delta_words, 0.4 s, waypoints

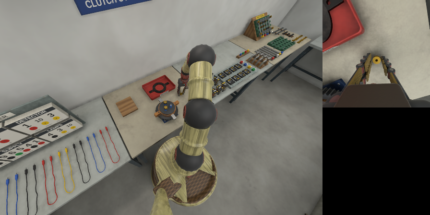R 195 856 702, -1 100 0, 98 1 20, 33. Camera 880, 0 85 53, 100 0 0

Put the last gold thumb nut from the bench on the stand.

R right 0 tipaway 0 close 14
